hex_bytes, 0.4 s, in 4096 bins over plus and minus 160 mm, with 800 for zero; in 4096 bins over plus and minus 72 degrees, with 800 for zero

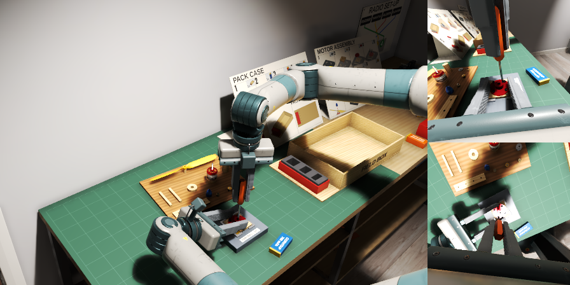R 103 693 792, 1 100 0, 99 -1 11, 20. L 99 787 802, 70 37 61, 66 0 -75, 45. Base. Camera 835, 3 56 83, 100 -5 0

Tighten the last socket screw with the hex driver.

93B8508048097F74F8FFF8037FF805800800800A6C800800800
